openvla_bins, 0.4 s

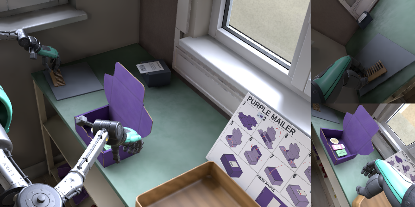R -107 163 1314, -4 79 62, 45 -53 72, 40, tips 15 19 124, 21 74 125, 4 74 125, -13 75 122, -28 77 109. L -479 -158 1892, -9 69 72, -90 25 -36, 7, tips 15 -35 124, 21 -57 126, 4 -58 125, -12 -57 121, -28 -56 109. Base. Camera 1141, 5 -78 -62

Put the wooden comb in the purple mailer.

128 128 128 128 128 128 108 128 128 128 128 128 128 128 128 128 128 128 128 128 128 128 128 128 128 128 128 128 0 128 124 128 128 131 128 128 132 128 128 132 128 128 129 128 128 128 128
